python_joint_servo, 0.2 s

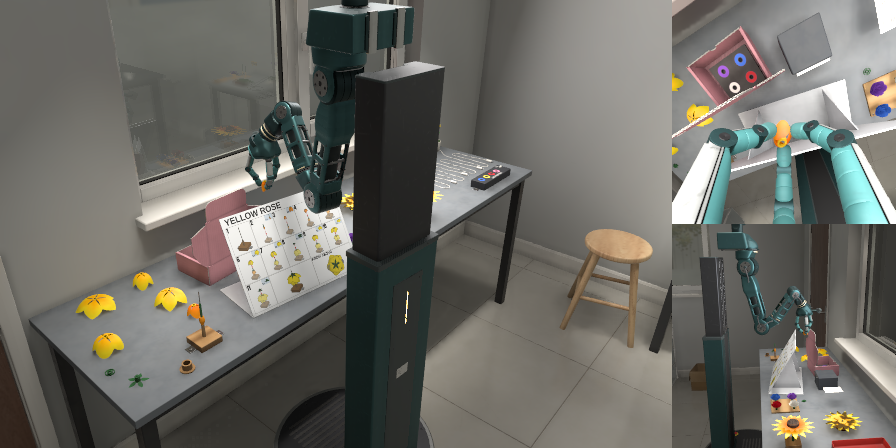R joints 9 7 138 30 -109 151, 402 0 306, 6 -1 -100, -79 -62 -4, 20, tips 0 -19 152, 15 9 152, -17 10 152. Torso joints 790. Base. Camera -907 972 996, 64 -62 -46, -70 -72 0
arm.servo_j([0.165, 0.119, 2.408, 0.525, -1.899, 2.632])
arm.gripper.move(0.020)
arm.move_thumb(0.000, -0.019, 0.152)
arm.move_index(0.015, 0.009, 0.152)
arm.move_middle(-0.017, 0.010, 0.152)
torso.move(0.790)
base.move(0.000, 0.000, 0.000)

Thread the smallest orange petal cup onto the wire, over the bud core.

arm.servo_j([0.026, 0.095, 2.453, 0.546, -1.919, 2.646])
arm.gripper.move(0.006)
arm.move_thumb(0.000, -0.015, 0.150)
arm.move_index(0.010, 0.004, 0.149)
arm.move_middle(-0.012, 0.006, 0.149)
